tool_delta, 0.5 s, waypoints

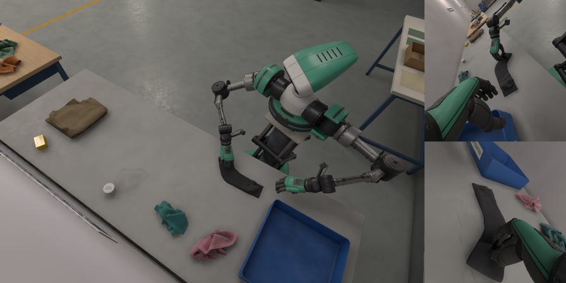R 151 1136 635, 0 100 0, 19 0 -98, 11, tips 15 34 124, 21 60 125, 4 61 125, -12 57 122, -27 59 109. L 414 988 412, -1 100 -1, 90 0 -43, 52, tips 15 -13 124, 21 -81 125, 4 -81 125, -13 -81 121, -27 -83 109. Base. Camera 1161, 4 82 57, 100 -5 0

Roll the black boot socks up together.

R500499500501500500489t500507500i500488499m500490500r500491500l500490500 L500501500501500499499t500500500i500500500m500499500r500501500l500500500 B500500500
